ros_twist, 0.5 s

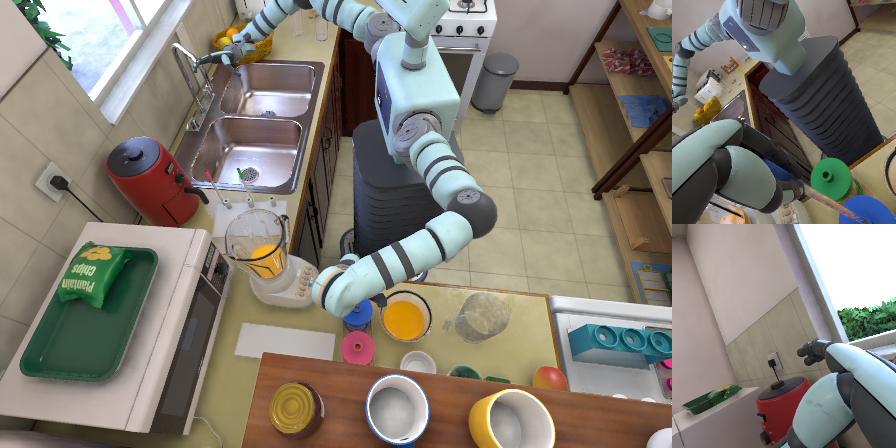R 584 -261 1274, 0 98 -19, 94 7 35, 81, tips 13 -31 89, 18 110 90, 3 110 91. L 239 530 1248, -10 1 -99, 17 99 -1, 2, tips 13 -31 104, 20 -44 105, 5 -48 105. Base. Camera 289 850 2026, -3 -52 -85, -99 13 -5

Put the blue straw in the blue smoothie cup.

right_twist: {linear: {x: 0.000, y: 0.001, z: 0.000}, angular: {x: 0.00, y: 0.00, z: 0.00}}
right_gripper: {position: 0.081}
right_thumb: {thumb_x: 0.000, thumb_y: 0.000, thumb_z: 0.000}
right_index: {index_x: 0.000, index_y: 0.000, index_z: 0.000}
right_middle: {middle_x: 0.000, middle_y: 0.000, middle_z: 0.000}
left_twist: {linear: {x: -0.024, y: 0.056, z: 0.002}, angular: {x: 0.00, y: -0.01, z: 0.02}}
left_gripper: {position: 0.000}
left_thumb: {thumb_x: 0.000, thumb_y: 0.000, thumb_z: 0.000}
left_index: {index_x: 0.000, index_y: 0.000, index_z: 0.000}
left_middle: {middle_x: 0.000, middle_y: 0.000, middle_z: 0.000}
cmd_vel: {linear: {x: 0.000, y: 0.000}, angular: {z: 0.000}}
